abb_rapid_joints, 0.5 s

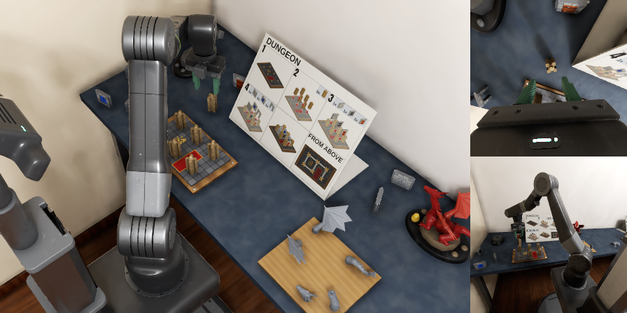R joints -44 44 72 0 64 17, 515 344 112, -1 0 -100, 45 -89 0, 52. Torso joints 416. Base. Camera -191 -606 1271, 40 47 -79, 75 -66 -1
MoveAbsJ [-43.6,44.2,71.8,0.2,64.2,16.9], vmax, fine, tool0;
g_MoveTo 52.5;
Set_torso [416.2];
Set_base [0.0,0.0,0.0];

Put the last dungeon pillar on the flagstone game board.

MoveAbsJ [-42.5,46.9,70.0,-0.2,62.7,9.6], vmax, fine, tool0;
Set_base [0.1,-0.2,0.0];
